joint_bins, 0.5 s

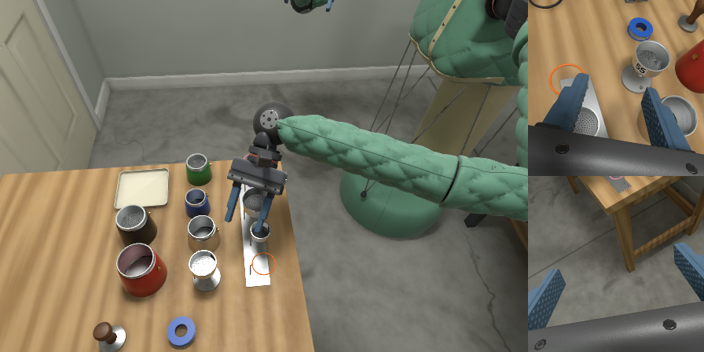R joints 47 30 -33 138 -116 87 14, 592 -5 278, 37 70 -61, 89 -45 3, 110. L joints 75 63 -80 100 -150 93 95, 861 583 130, 41 68 -61, 86 -51 0, 55. Torso joints 622. Camera 903 950 757, -13 -60 -79, -98 18 3

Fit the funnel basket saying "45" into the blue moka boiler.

128 128 128 128 128 128 128 255 123 128 131 144 133 160 153 127 128
